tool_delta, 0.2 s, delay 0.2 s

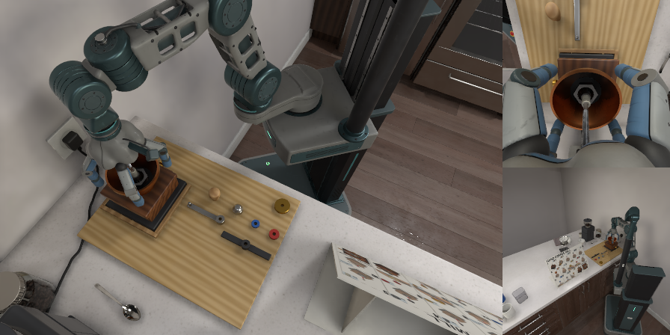R -267 643 362, 0 100 0, -94 0 -33, 134, tips 0 -77 157, 76 0 158, 0 76 158, -76 0 158. Base. Camera 1699, 0 87 50, 100 -1 0

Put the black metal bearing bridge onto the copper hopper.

R500500439500500500475t500514500i488500500m500488500r512500500 B500500500
